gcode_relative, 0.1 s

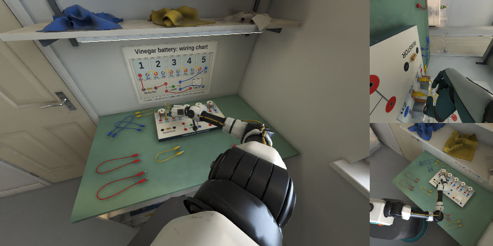R 511 -518 940, 70 -37 -61, 57 81 17, 11, tips 18 28 106, 18 66 108, 6 43 75, -10 40 67, -21 39 60. Base. Head -50 45. Camera 48 -69 1503, 44 -54 -71, -77 -64 1

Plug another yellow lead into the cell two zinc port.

G91 G1 X4.1 Y-8.6 Z9.7 A3.3 B1.4 C-2.8 S11.6
